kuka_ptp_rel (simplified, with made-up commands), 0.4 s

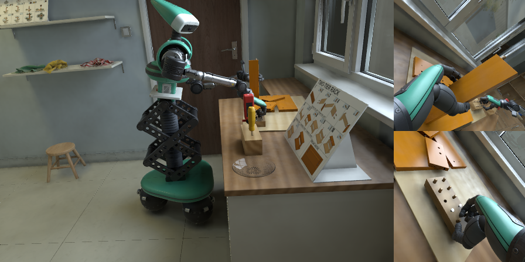R joints 78 93 -89 109 86 -33 -5, 471 -401 779, -1 0 -100, 94 34 -1, 7, tips 17 31 106, 18 63 108, 6 44 74, -10 40 66, -21 39 60. L joints 26 12 -3 89 96 -65 15, 551 58 892, -23 -97 -1, -97 23 0, 54, tips 15 -11 124, 24 -80 126, 6 -80 125, -10 -43 56, -22 -42 51. Torso joints 187. Base. Camera 184 -1836 1291, -2 93 -36, 100 -1 -9

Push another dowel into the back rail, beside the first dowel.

R: PTP_REL {A1 -0.08, A2 -0.10, A3 -0.06, A4 -0.09, A5 -0.06, A6 0.13, A7 0.03}
R: GRIP(0.6)
R: SET_thumb({thumb_x 0.2, thumb_y 4.6, thumb_z -0.5})
R: SET_index({index_x 0.1, index_y -4.9, index_z 0.1})
L: GRIP(39.0)
